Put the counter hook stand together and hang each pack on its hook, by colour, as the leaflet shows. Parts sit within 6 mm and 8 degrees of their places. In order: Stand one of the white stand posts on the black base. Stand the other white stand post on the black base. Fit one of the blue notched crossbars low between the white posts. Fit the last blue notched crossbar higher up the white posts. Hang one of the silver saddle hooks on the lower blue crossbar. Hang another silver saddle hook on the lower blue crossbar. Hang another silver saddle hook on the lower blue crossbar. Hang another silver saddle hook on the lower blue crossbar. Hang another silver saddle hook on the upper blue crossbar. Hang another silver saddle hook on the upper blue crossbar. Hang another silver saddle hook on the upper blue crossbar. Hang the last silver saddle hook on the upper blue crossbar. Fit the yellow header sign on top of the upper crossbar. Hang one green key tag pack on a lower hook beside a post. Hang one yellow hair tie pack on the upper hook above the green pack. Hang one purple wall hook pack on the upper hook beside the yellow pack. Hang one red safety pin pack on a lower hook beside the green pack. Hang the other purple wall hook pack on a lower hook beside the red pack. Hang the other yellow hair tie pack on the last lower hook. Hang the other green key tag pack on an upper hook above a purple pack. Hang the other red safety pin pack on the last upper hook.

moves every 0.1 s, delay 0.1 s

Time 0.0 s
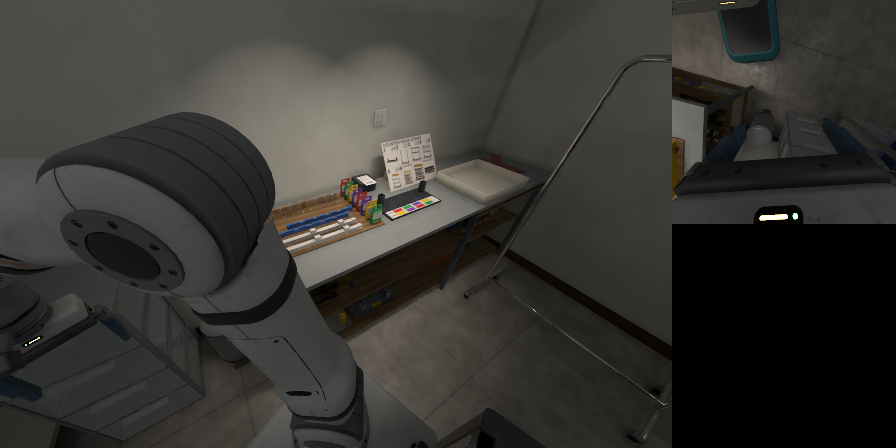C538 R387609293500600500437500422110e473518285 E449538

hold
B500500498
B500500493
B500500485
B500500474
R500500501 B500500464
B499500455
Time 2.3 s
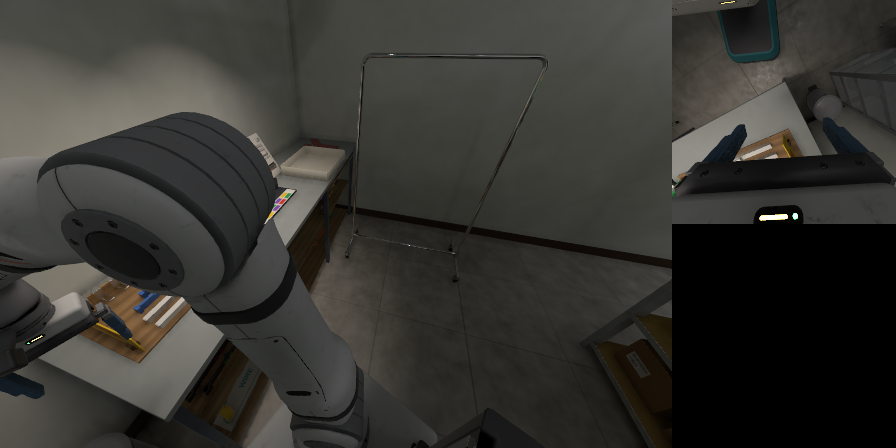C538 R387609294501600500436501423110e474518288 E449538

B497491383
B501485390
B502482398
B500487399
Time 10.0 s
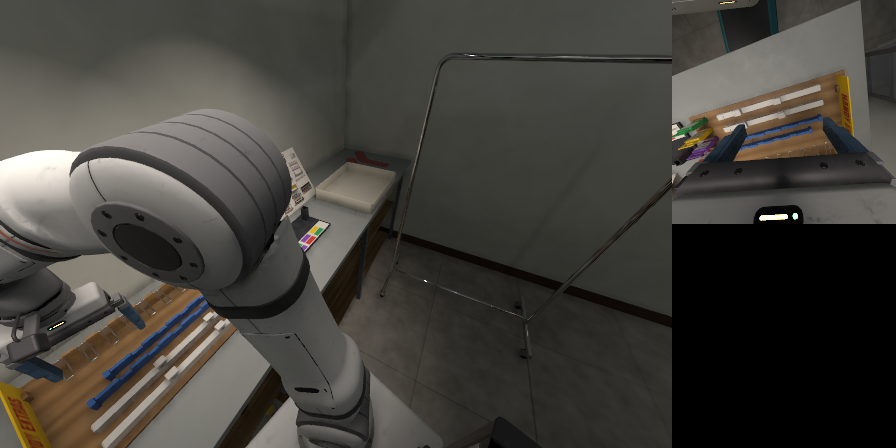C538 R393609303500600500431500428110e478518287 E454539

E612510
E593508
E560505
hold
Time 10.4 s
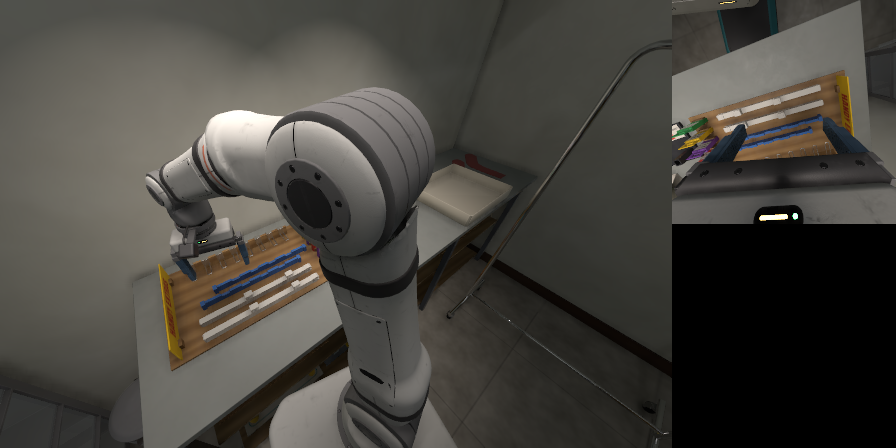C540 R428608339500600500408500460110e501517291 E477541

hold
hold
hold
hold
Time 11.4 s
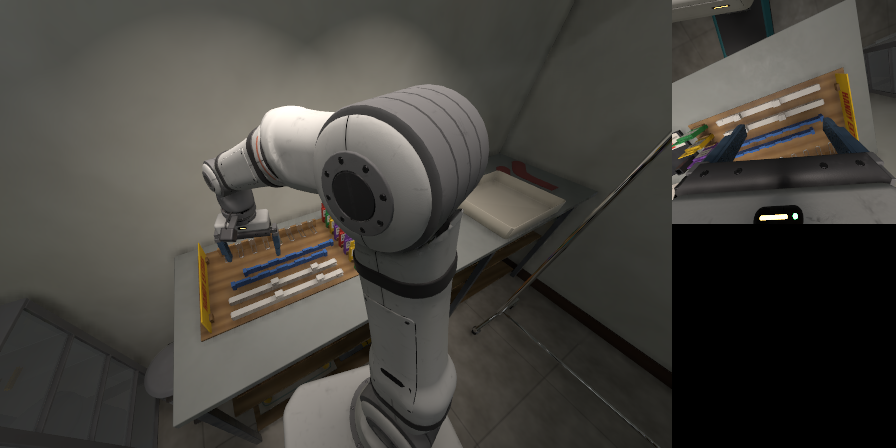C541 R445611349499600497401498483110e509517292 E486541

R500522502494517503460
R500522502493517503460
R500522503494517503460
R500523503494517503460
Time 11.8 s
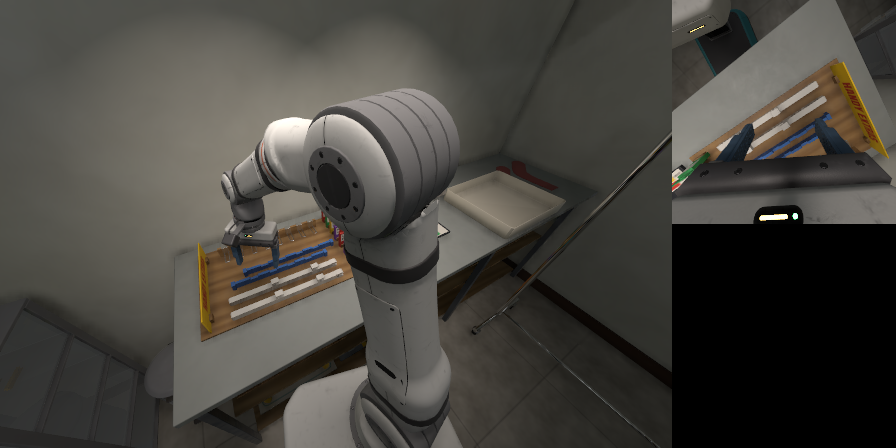C541 R445620350493599489400494507082e506519297 E486541

R500523503494517504500
R500522503493517504500
R500523503493517504500
R500523503494517503500
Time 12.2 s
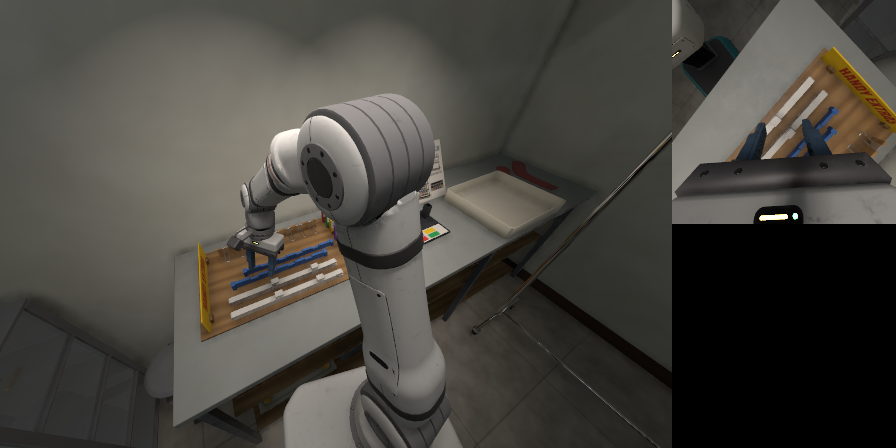C541 R445629351486598483405491529051e504521302 E486541

R500523503494517503500
R500523503494517503500
R499523503494517504500
R499522503493517504500
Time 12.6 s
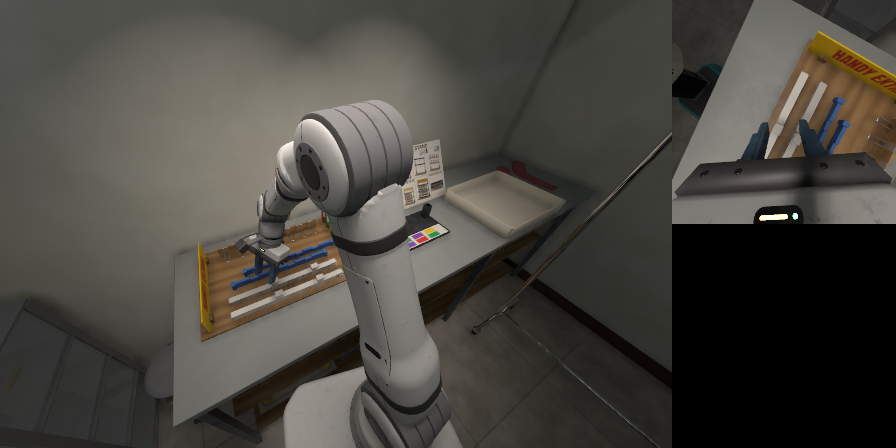C541 R445640352475594478417491556042e502523309 E486541

R499521503493517503500
R499521502494517503500
R499520501494516503500
R499519501494516503500
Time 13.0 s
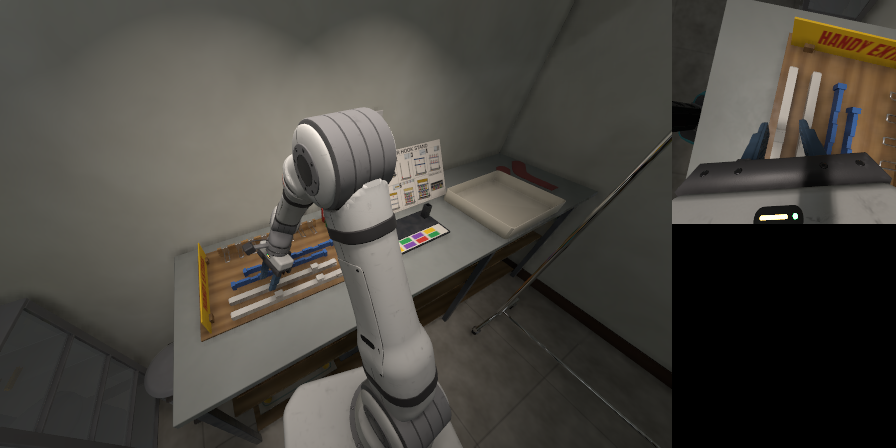C541 R445649353465591477434494575042e500526315 E486541

R499518502494516503500
R499516501495513503500
R500513501497509502500
R500512500498505501500
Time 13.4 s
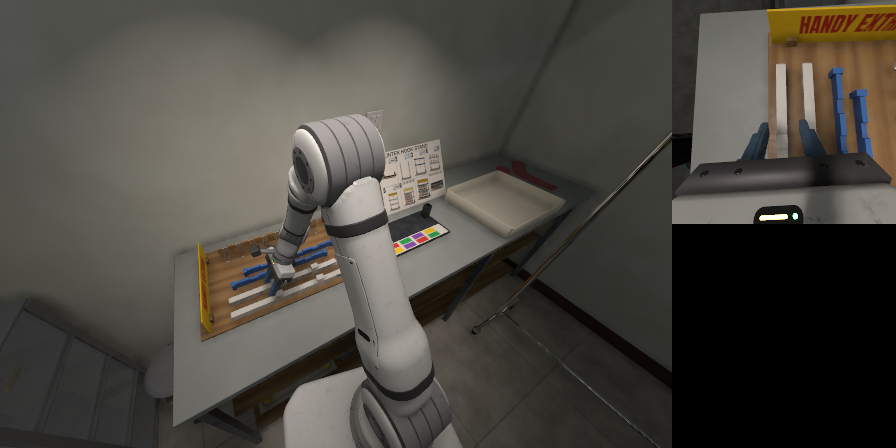C541 R444657354457587478452499588042e499530321 E486541

R499511500
R500508500
hold
hold
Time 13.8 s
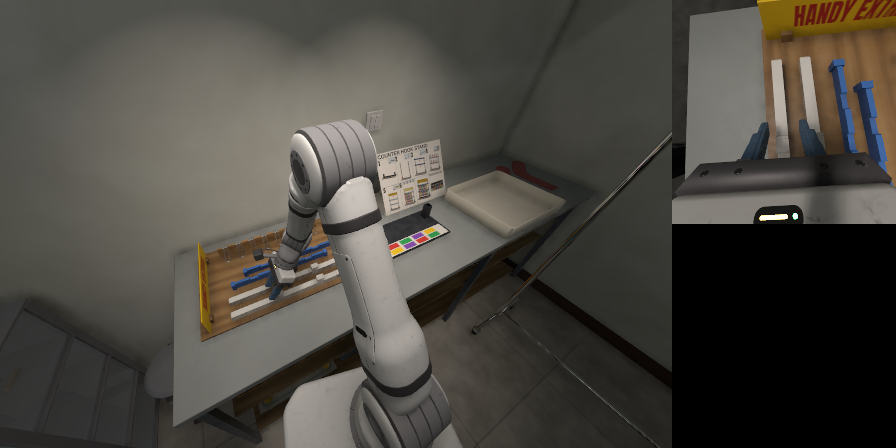C541 R444661354455587478456500590042e497532324 E486541

hold
R498506498
R497513496500499500488
R498520496
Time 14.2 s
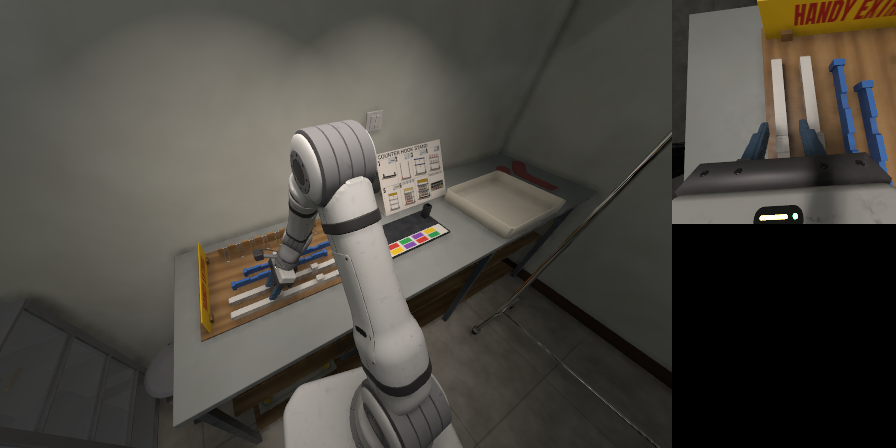C541 R444661354455587478456500590042e497532324 E486541

R499523497
R499520498
R499514499
R500507500
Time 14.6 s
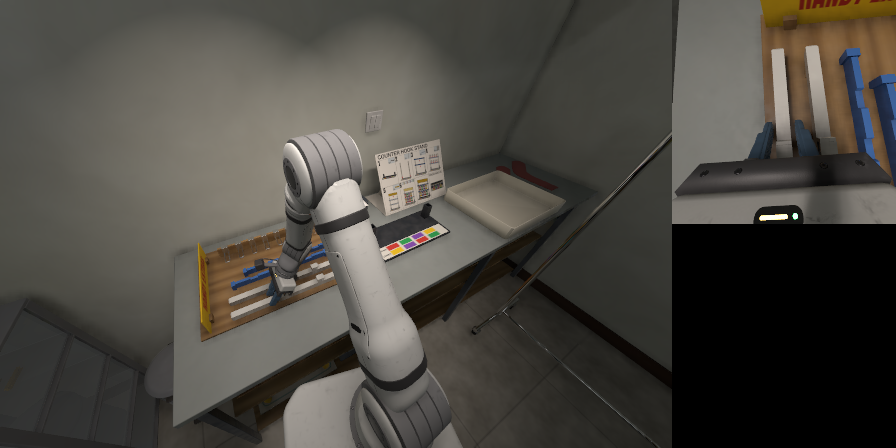C541 R443671352455587477455500589030e493537329 E486541

hold
hold
R500500500500500500470
hold
hold
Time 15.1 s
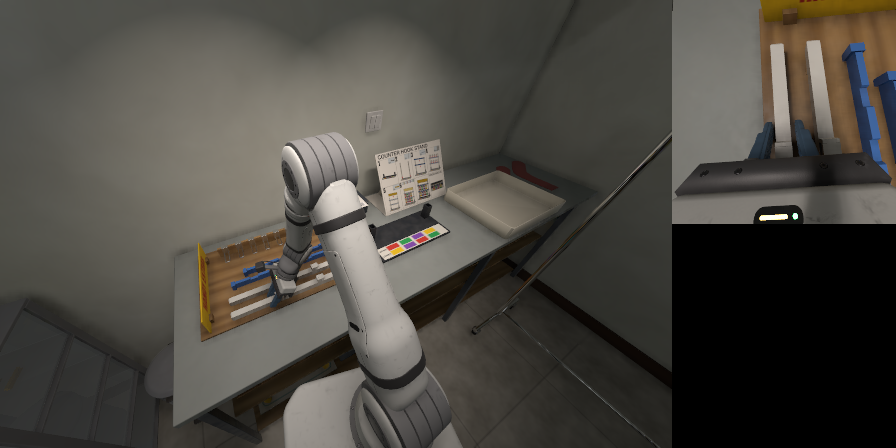C541 R443673352455587478455500589030e492538331 E486541

hold
hold
hold
R500498500
R500493500
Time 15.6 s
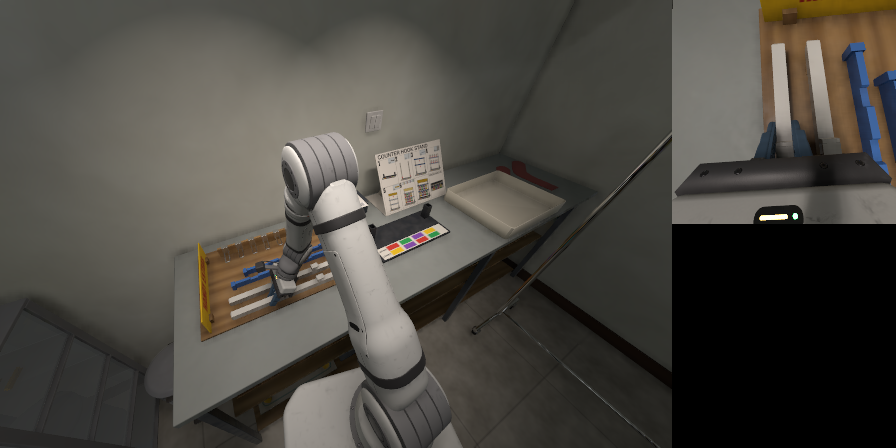C541 R443673352455587478455500589020e492538331 E486541

R501487500
R502477500501499500500
R503469502503498499500
R511463506506497497500
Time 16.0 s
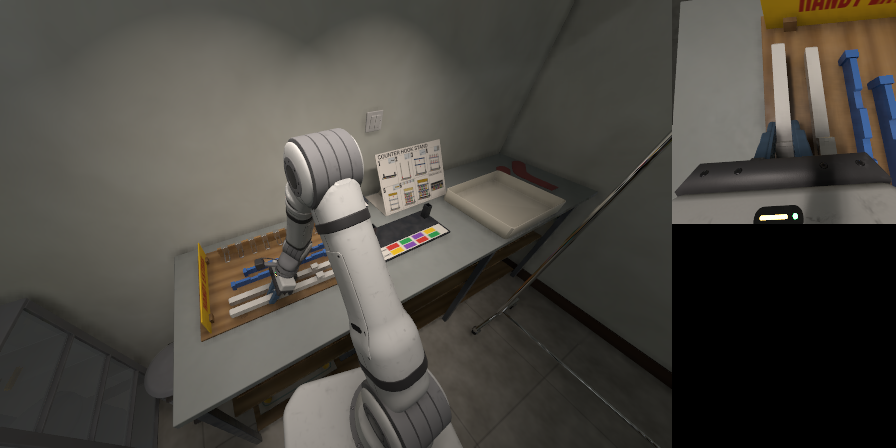C541 R444668352455587478455500589020e494535327 E486541

R519461511509495495500
R530462518512492494500
R537465524514491494500
R541469528514490494500
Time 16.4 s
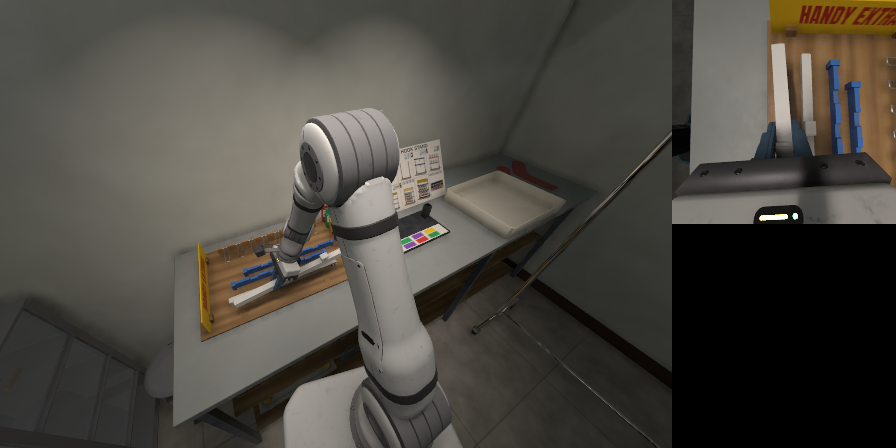C541 R451652357461591485448491585020e503526316 E486541

R543472530513490494500
R544475531513490495500
R544477532513490496500
R545478532513490496500
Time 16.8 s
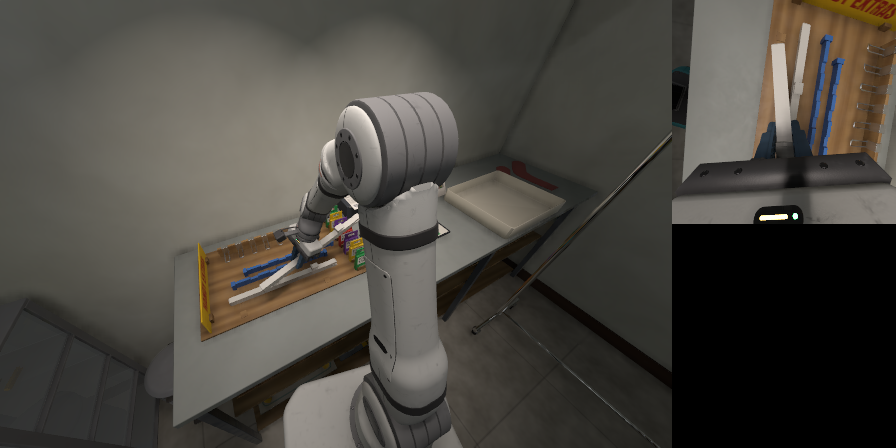C541 R468640369469595498436480574020e513521307 E486541

R545479533512490496500
R545480533512490496500
R546480533512490496500
R546481533512490496500
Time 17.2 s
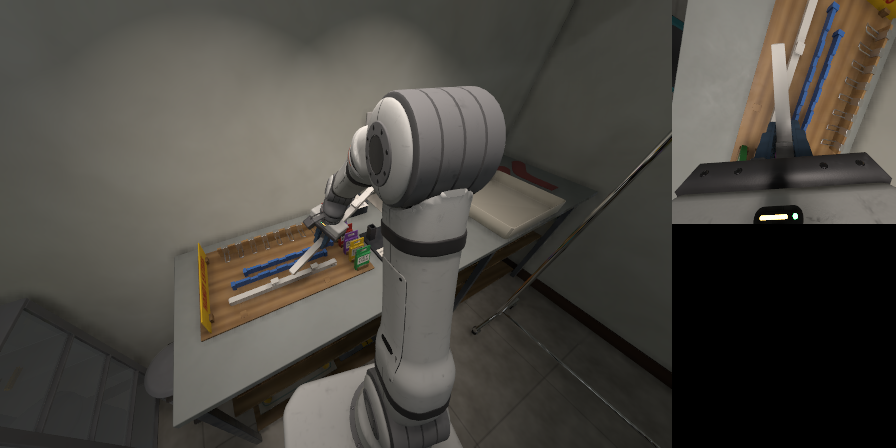C541 R486631382472595510425472559020e520519304 E486541

R546482533512490496500
R546484533512490496500
R546484534512490497500
R546484534512491497500
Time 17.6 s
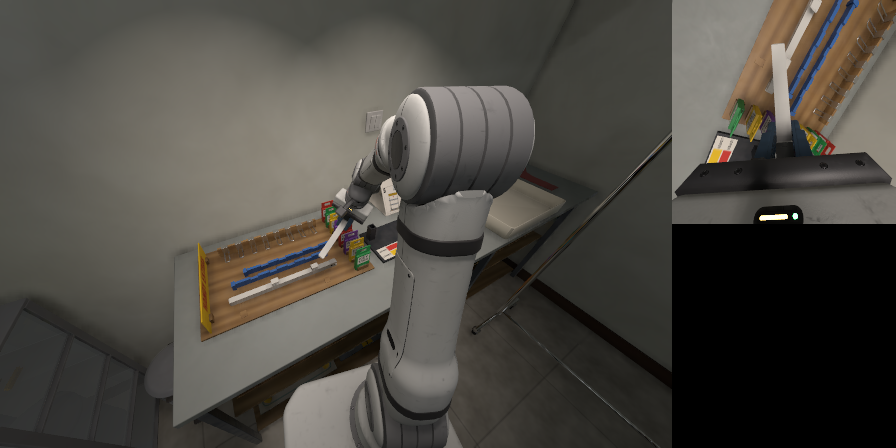C541 R505624396474594522416467542020e525519305 E486541

R546485534512491497500
R546485533512490496500
R546486533512490496500
R546487533512491497500
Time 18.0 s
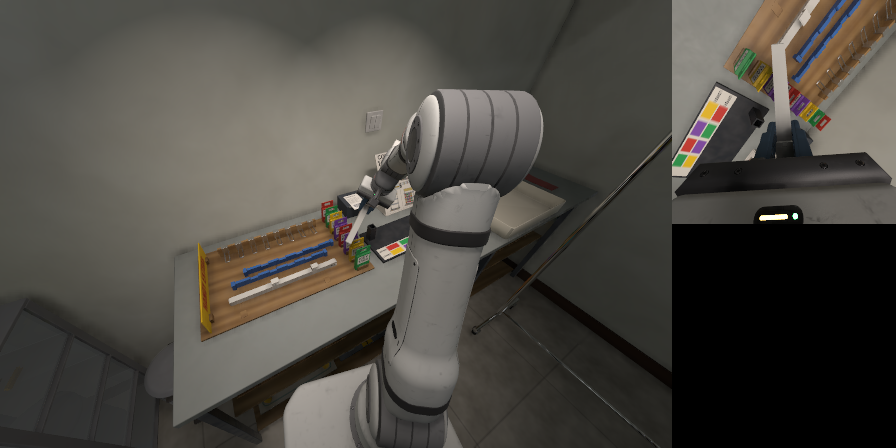C541 R522619408473591532410465526020e531520309 E486541

R546488532512491497500
R546488533513491497500
R546488533513491496500
R546490532512491496500
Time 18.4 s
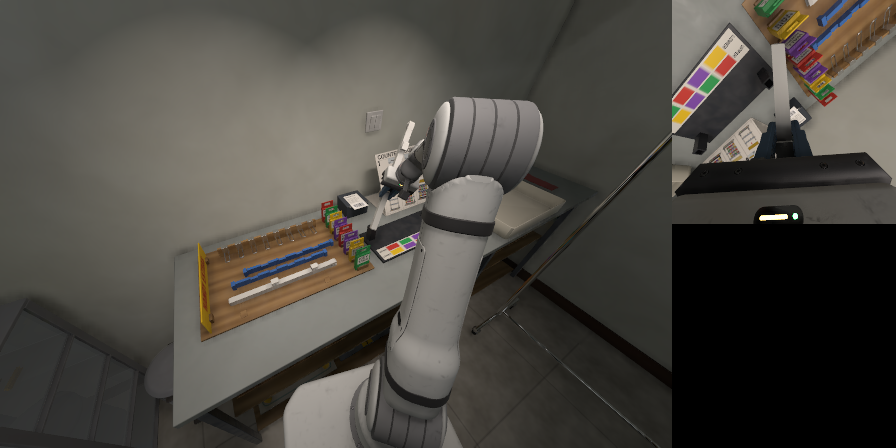C541 R543613424472585544406466505020e538524316 E486541

R546490532512491496500
R547492532513491497500
R547493532514491497500
R547494532514492496500
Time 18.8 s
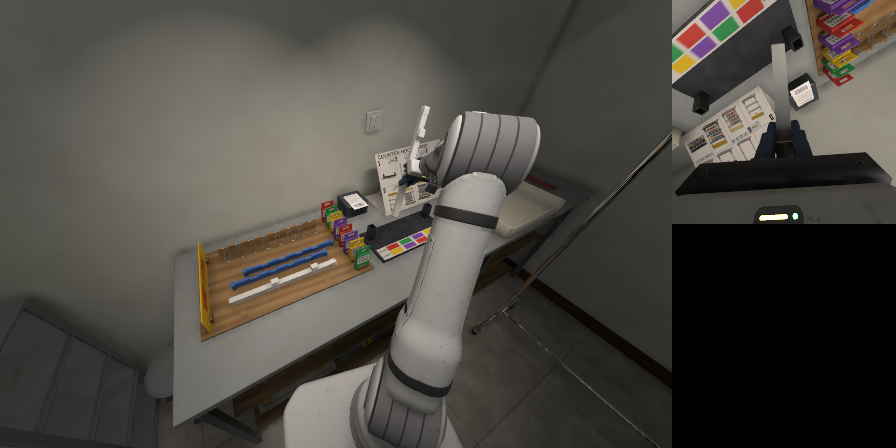C541 R562609438469578554405472486020e548530325 E486541

R547495532514492496500
R546498532514492496500
R546501532515492496500
R546504531515492496500
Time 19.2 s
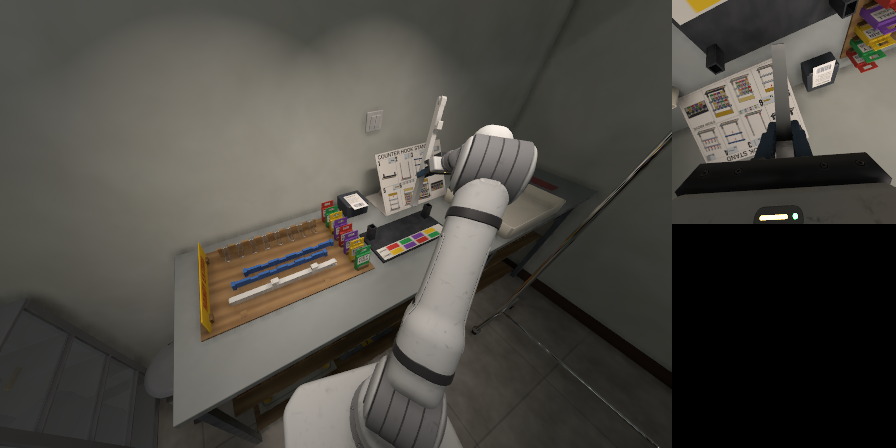C541 R582607452465568565407481470020e560542335 E486541

R544507528515492496500
R538513524514493497500
R529518519512495497500
R518521512509497498500
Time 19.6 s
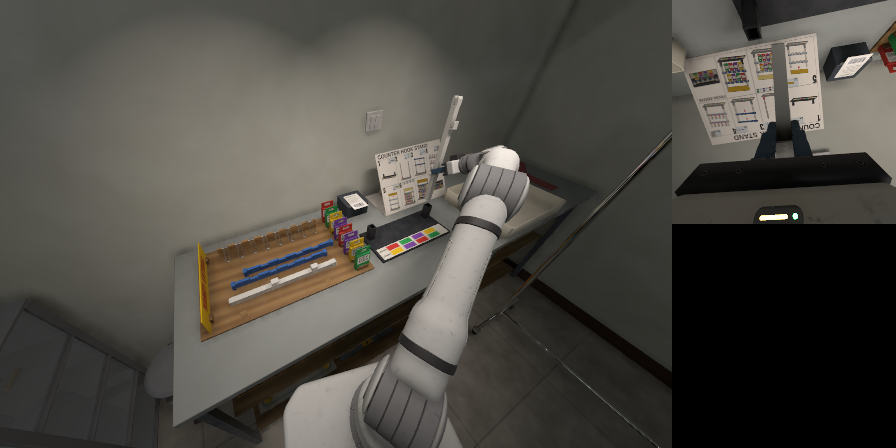C541 R598610463461557572410492457020e573559345 E486541

R509521506505498499500
R503517502502499499500
R501512500
R500506499
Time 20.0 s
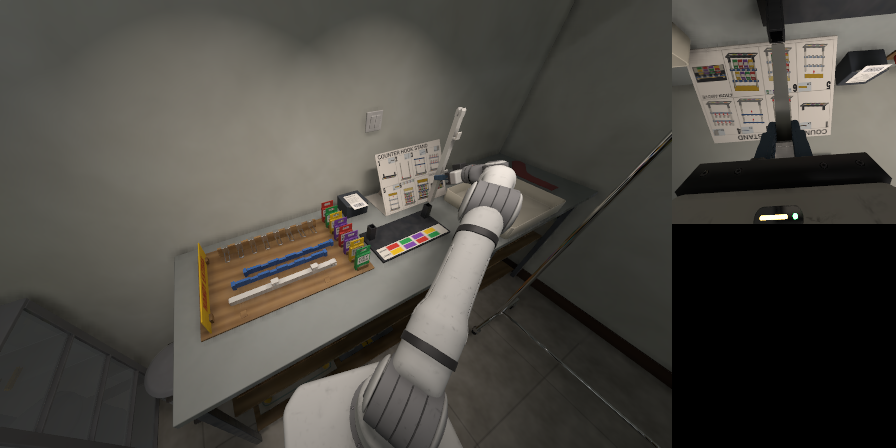C541 R605620468459550576412500452020e578569348 E486541

hold
hold
hold
hold
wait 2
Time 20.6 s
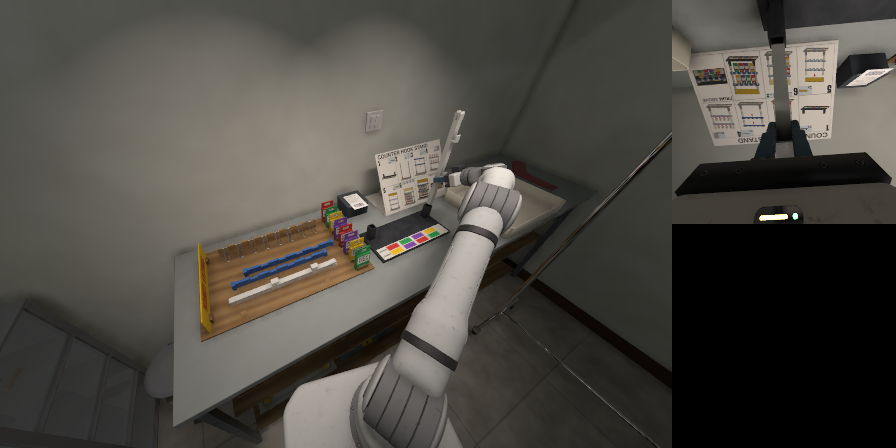C541 R605621467459551576412500452020e578569348 E486541

R500498500
hold
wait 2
R500501500
R499503500
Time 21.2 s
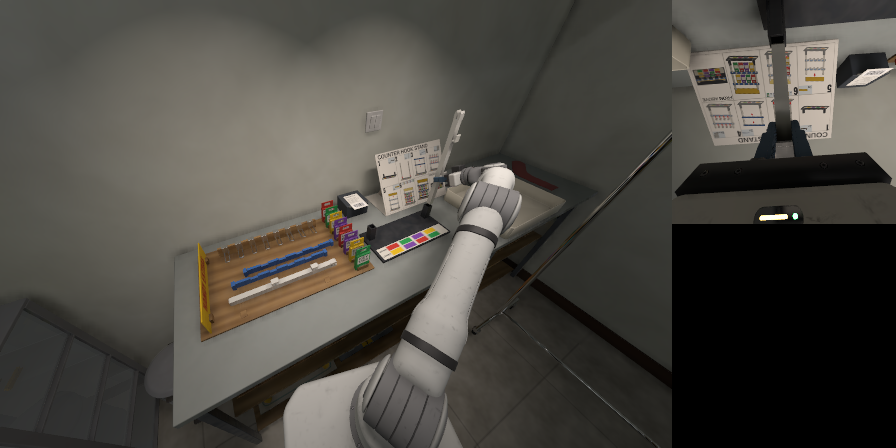C541 R605621468459550576412500452020e578569348 E486541

R499504501
R499505502
R499505502500499501500
R500505501
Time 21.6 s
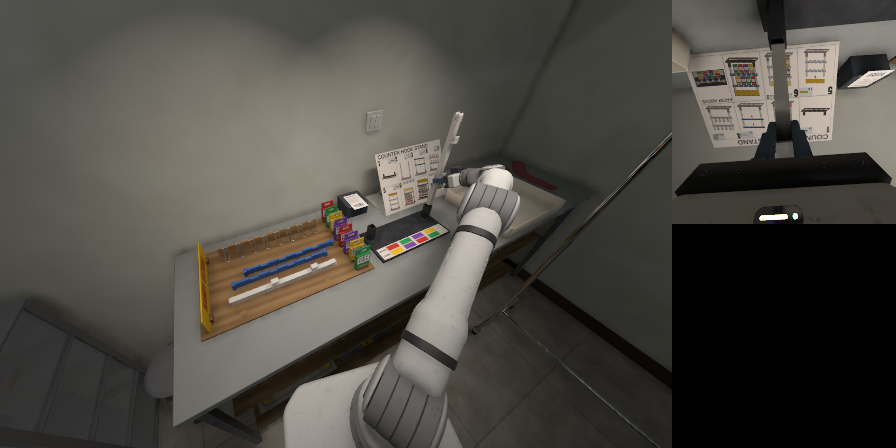C541 R605623468459551576412500452020e578570349 E486541

R500505500
R500504499
R500505499
R500506500
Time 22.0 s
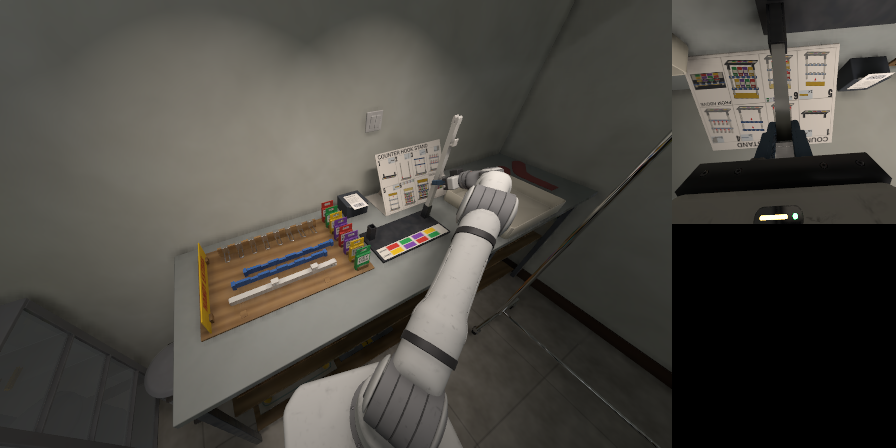C541 R605625468458550576412500452020e579572350 E486541

R500506500
R499505499
R499505499
R500505500
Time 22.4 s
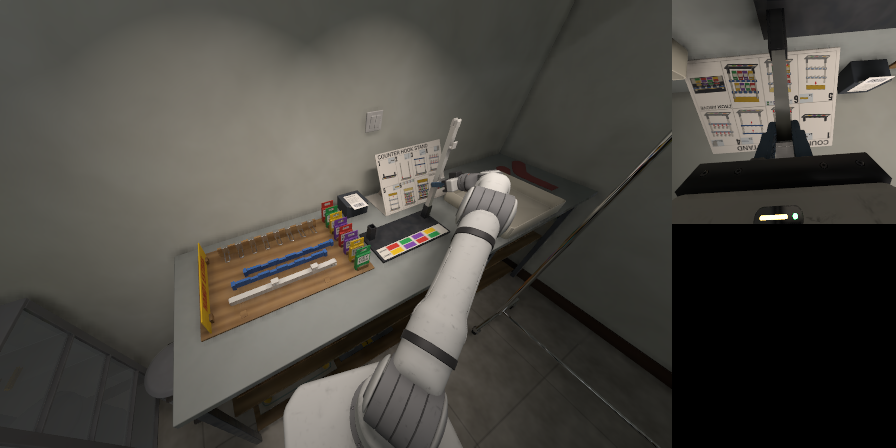C541 R605628468458550576412500452020e579573350 E486541

R500505500
R500505499
R499505499
R499505499
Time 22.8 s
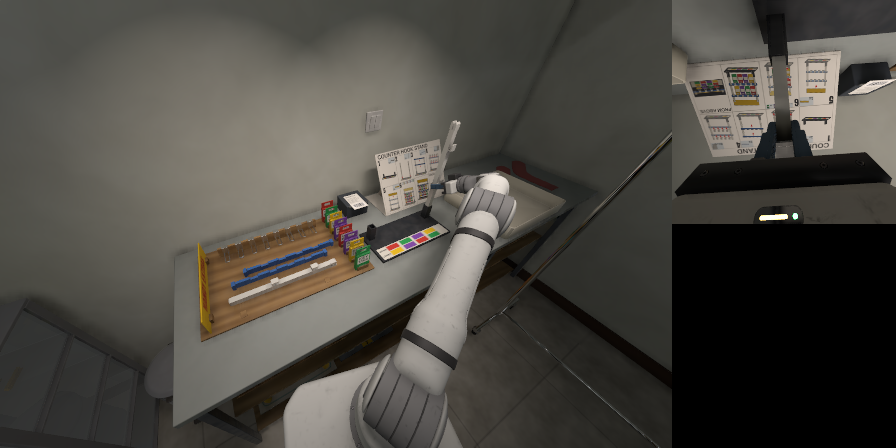C541 R605631468458550576412499452020e579574350 E486541

R500505500
R500505500
R500505500
R499505499
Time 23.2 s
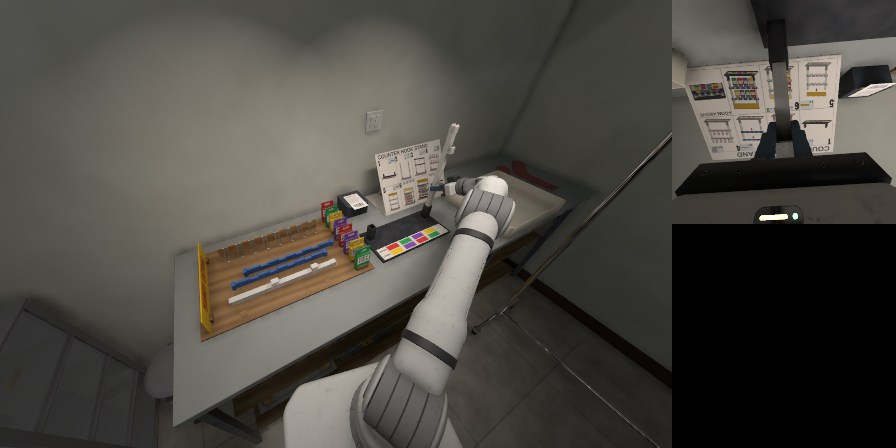C541 R605633469458550575413499452020e580575351 E486541

R499505499
R500505500
R500506500
R500506500
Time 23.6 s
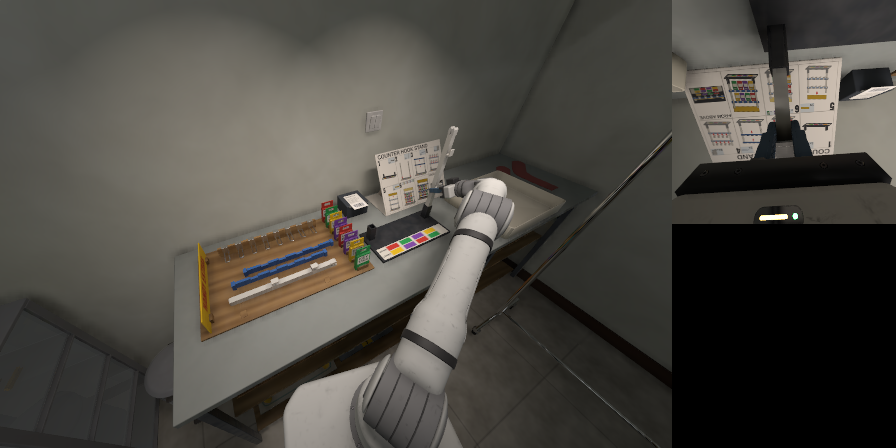C541 R605636469458550575412499452020e580576351 E486541

R500505499
R499505499
R500505500
R500505500
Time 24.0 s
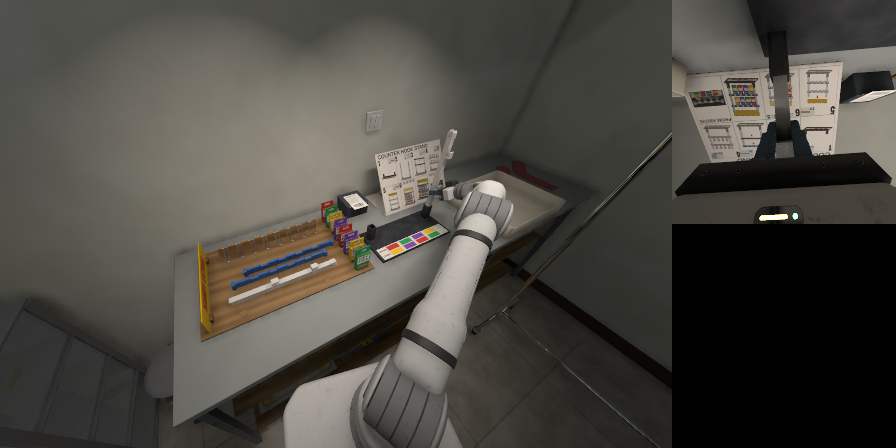C541 R605638468458550576412499452020e580577351 E486541

R500505499
R500505499
R499505500
R499505500
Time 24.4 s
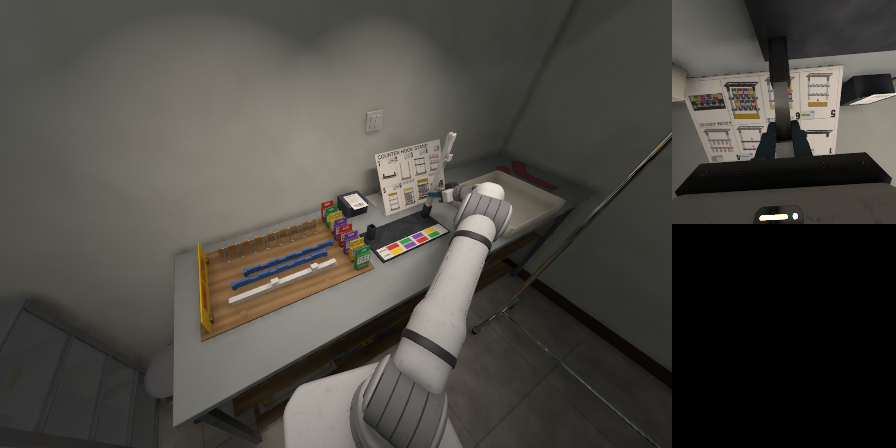C541 R605640468458550576412499452020e580579352 E486541

R500504500
R500502499
hold
hold
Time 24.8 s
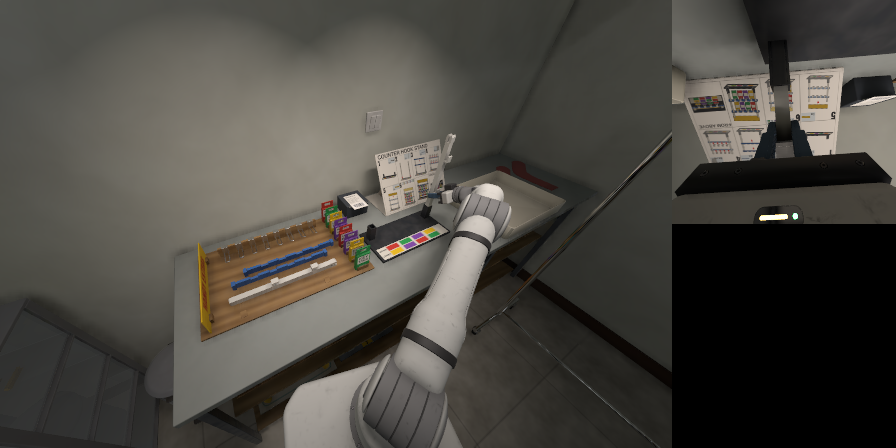C541 R605642468458550576412499452020e581580352 E486541

R499502500500500500516
hold
hold
hold
hold
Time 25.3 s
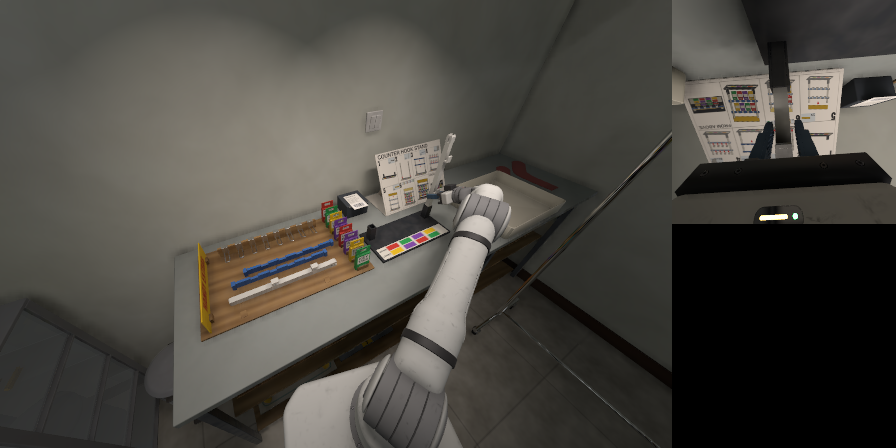C541 R604643468458550576412499452034e581580352 E486541

R503496495
R507492489
R509486480499501500500
R510483472497502500506
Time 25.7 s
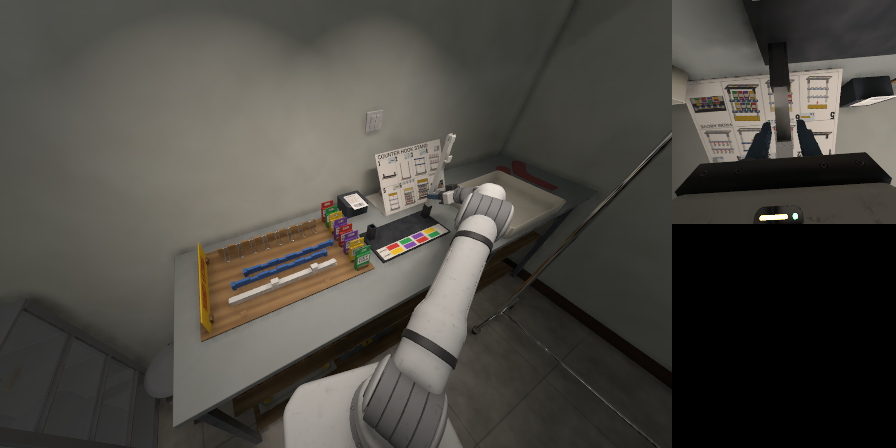C541 R606641466458550576412499452036e581578351 E486541

R499483466493503502500
R485485461488505504500
R470488461484507504500
R461492462483508504500
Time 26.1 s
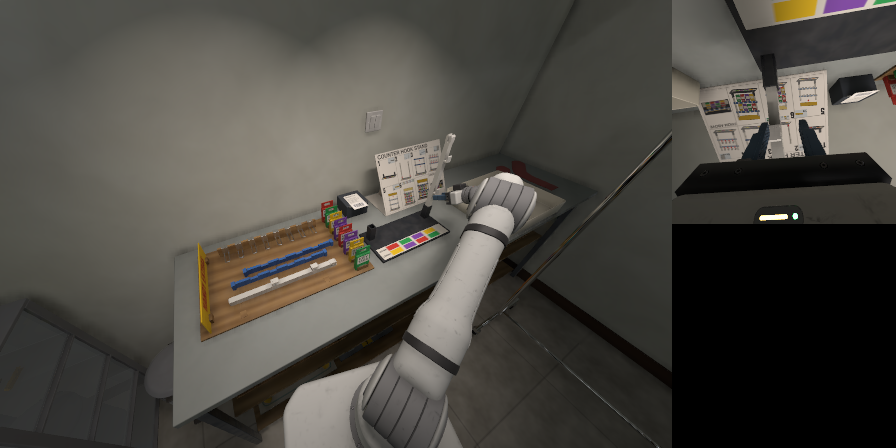C541 R605635453460556573410492456042e578562343 E486541

R455496465483508505500
R452498468483508506500
R450498470483508505500
R449499471483508505500
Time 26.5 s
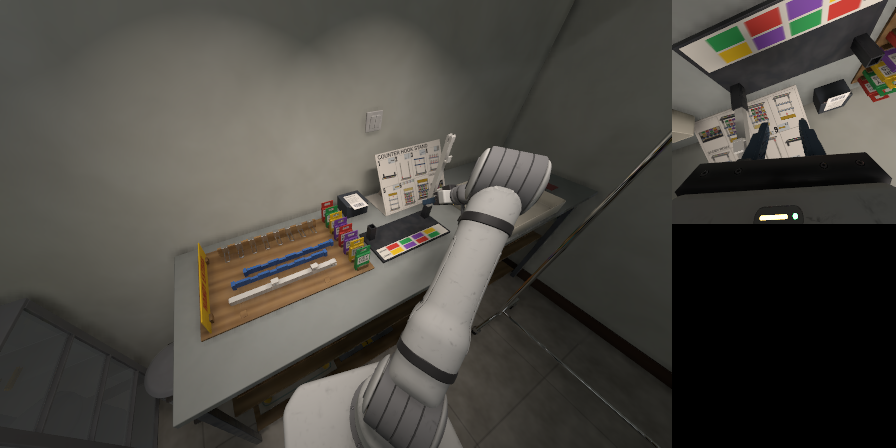C541 R591632440464568564407480469042e566544334 E486541

R448500472483508505500
R448501473484508505500
R447502473484508505500
R447502473485509505500
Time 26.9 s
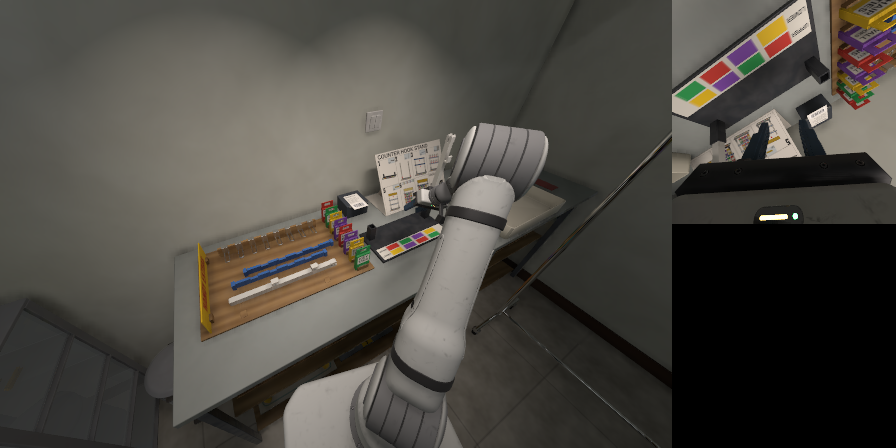C541 R567632426466580549406467489042e553533327 E486541

R447503475485509505500
R447503475485509505500
R447503475485508505500
R447503475486508505500
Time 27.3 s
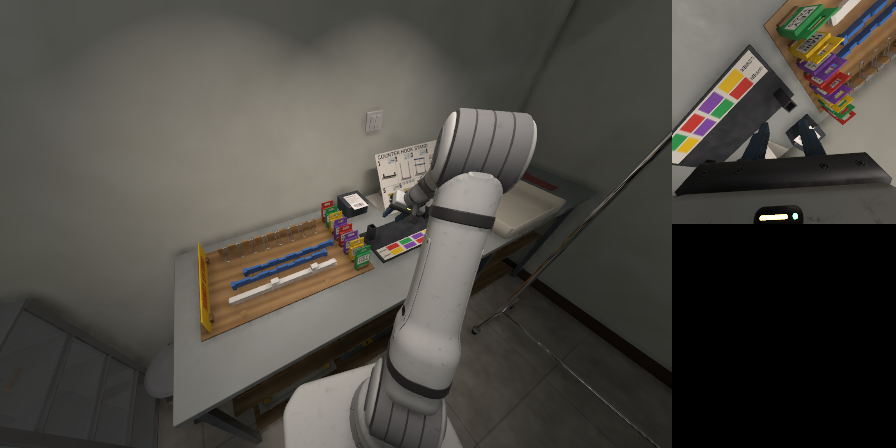C541 R545633415466587536409460510042e542527322 E486541

R447503476486509505500
R447504476485509505500
R447504476485509505500
R447505476486509504500
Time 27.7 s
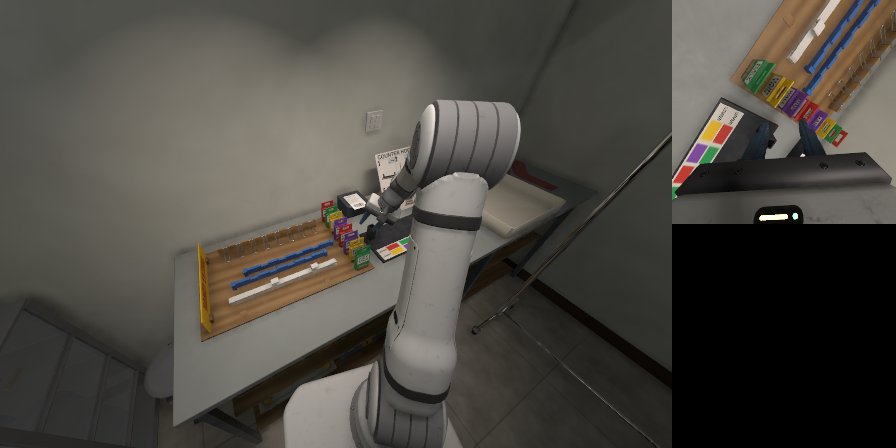C541 R523635404464591522414459530042e533524319 E486541

R447505476486509504500
R446505476486509505500
R446506476486509505500
R447506476486510504500
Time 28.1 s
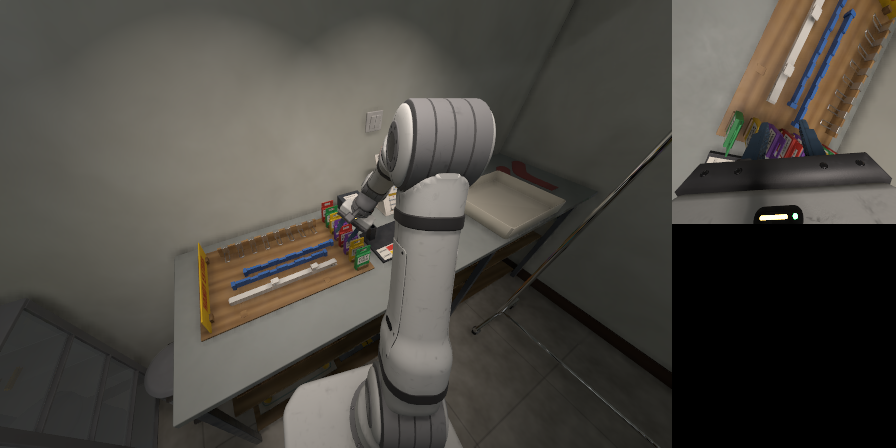C541 R501637394461592508421462549042e526524317 E486541

R447507476485510504500
R447507476485509505500
R447509476485509505500
R447510476485510505500
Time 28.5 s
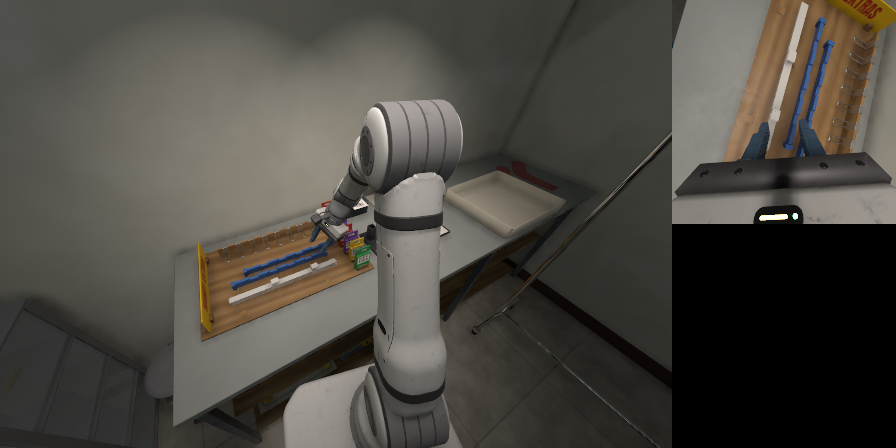C541 R479640384457590495431471566042e518525319 E486541

R447511476485510505500
R448513477485509505500
R449516477485509505500
R450520477484510505500
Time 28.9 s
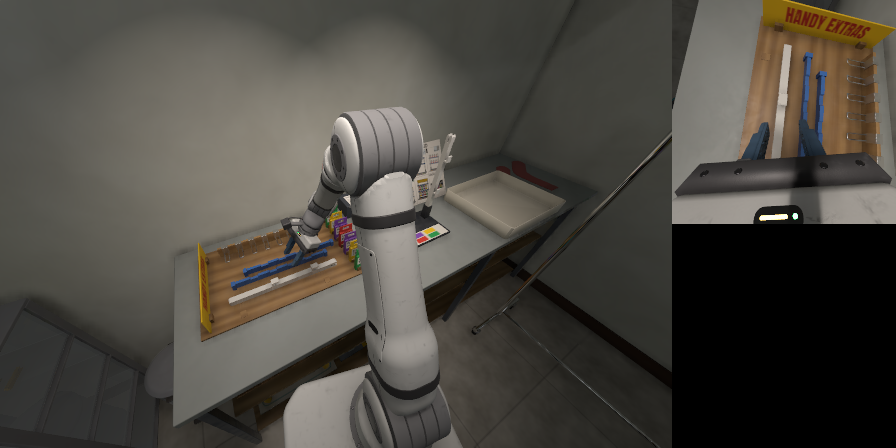C541 R457645373451585482443483580042e509528323 E486541

R458525481486509504500
R468530486488507504500
R482528492493504503500
R493522497497502502500
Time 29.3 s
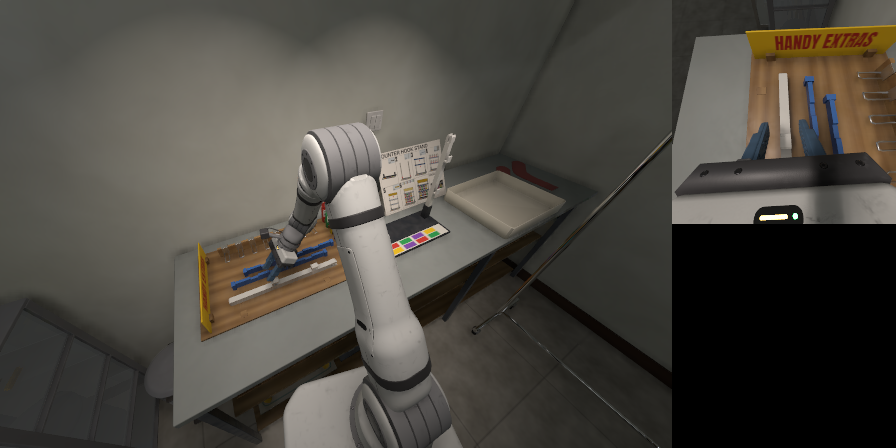C541 R439655365444578472454498589042e499535330 E486541

R499512500
R501505501
hold
hold
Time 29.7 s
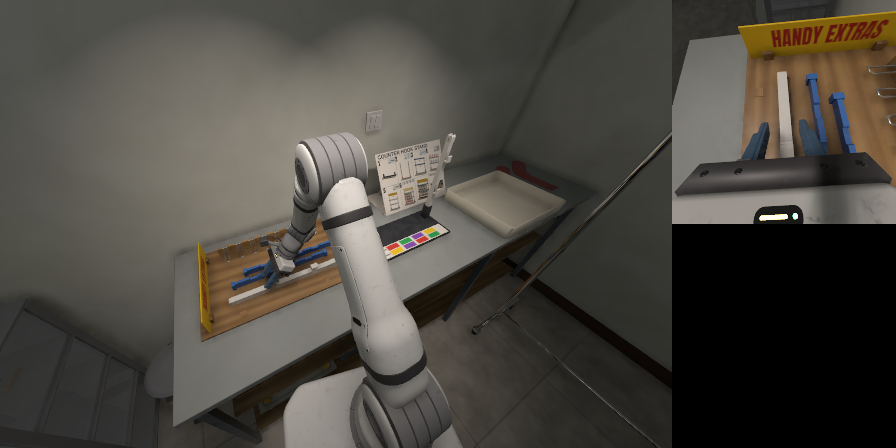C541 R438661364442576471455500589042e496539334 E486541

R500506500
R500513500500500500488
R499520500
R500523500
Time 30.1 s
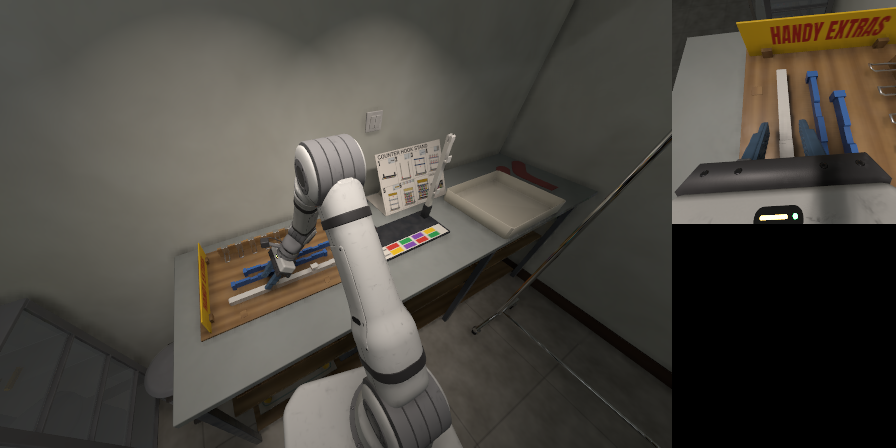C541 R438664364442576471455500589042e496541336 E486541

R500520500
R500513500
R500506500
R500502500
